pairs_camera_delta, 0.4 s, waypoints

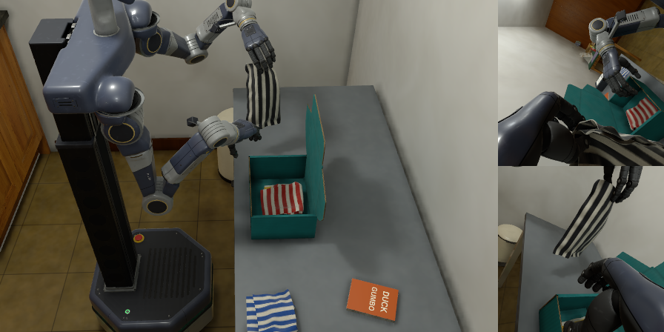R -23 -65 1577, 13 56 82, 50 -75 43, 62, tips 15 9 124, 21 85 125, 4 85 125, -13 86 122, -27 88 110. L 43 -312 1618, 43 84 33, -2 -36 93, 0, tips 16 -39 123, 21 -55 125, 4 -54 125, -13 -50 122, -28 -52 109. Base. Camera 2044, 0 -72 -69

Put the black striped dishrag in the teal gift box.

R: position x=+0 y=+1 z=-1 grip=-1 thumb thumb_x=+0 thumb_y=+0 thumb_z=+0 index index_x=+0 index_y=+0 index_z=+0 middle middle_x=+0 middle_y=+0 middle_z=+0 ring ring_x=+0 ring_y=+0 ring_z=+0 little little_x=+0 little_y=+1 little_z=+0 | L: position x=+0 y=+1 z=-1 rotation rx=+0.1 ry=+0.0 rz=+0.0 grip=-1 thumb thumb_x=+0 thumb_y=-3 thumb_z=-1 index index_x=+0 index_y=+1 index_z=+0 middle middle_x=+0 middle_y=+1 middle_z=+0 ring ring_x=+0 ring_y=+0 ring_z=+0 little little_x=+0 little_y=+0 little_z=+0 | base forward=+12 left=-122 turn_left=-0.1
